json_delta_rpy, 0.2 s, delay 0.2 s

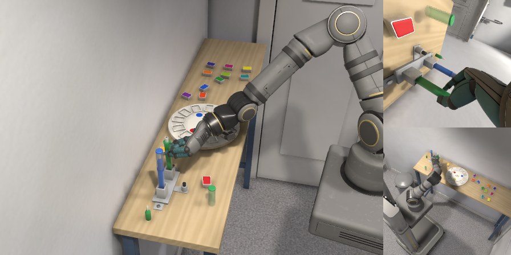R 554 175 110, 90 10 -42, -12 99 -3, 6, tips 13 25 104, 13 51 105, 5 37 55. Base. Camera 165 925 837, 31 -72 -61, -92 -39 -1

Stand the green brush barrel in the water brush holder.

{"arm": {"position": {"x": 0.1, "y": -0.2, "z": -7.9}, "grip": 0.00}}
